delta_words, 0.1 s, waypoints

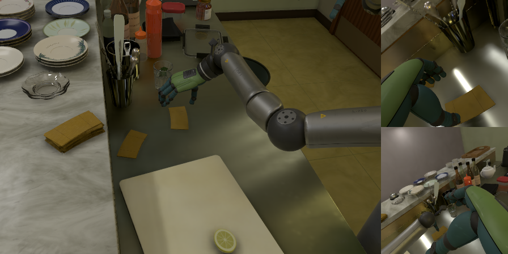R 355 368 941, -72 53 -45, -62 -19 76, 96, tips 15 -12 123, 21 106 124, 4 106 125, -13 107 122, -28 104 102. L 6 706 936, -13 99 8, 99 12 9, 76, tips 15 -1 124, 21 -92 125, 4 -92 125, -12 -93 122, -27 -93 108. Camera 1640, 4 66 75, 100 -6 0

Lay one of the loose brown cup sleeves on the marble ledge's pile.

R right 0 tipaway 0 L left 4 down 15 away 9 tipnear 2 tipright 4 open 1t500501500m500500500r500501500l500498500
